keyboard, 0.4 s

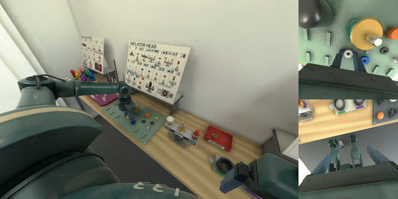R 209 273 22, 0 100 0, 79 0 -61, 110. L -137 474 455, 0 100 0, 79 0 -61, 32. Base. Camera 489, 0 60 80, 100 0 0

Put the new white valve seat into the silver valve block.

L> r2 x18
